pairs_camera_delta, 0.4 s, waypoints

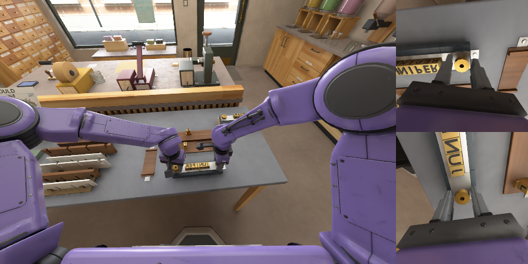R 95 148 623, 1 66 75, -12 -75 66, 38. L -103 164 609, 0 66 75, -99 -13 11, 38. Base. Camera 1457, 0 -66 -75

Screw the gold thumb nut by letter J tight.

R: position x=+0 y=+0 z=+0 rotation rx=-0.1 ry=-41.3 rz=-47.2 | L: position x=+0 y=+0 z=+0 rotation rx=+0.1 ry=-41.4 rz=-47.4 | base forward=+0 left=+0 turn_left=+0.0
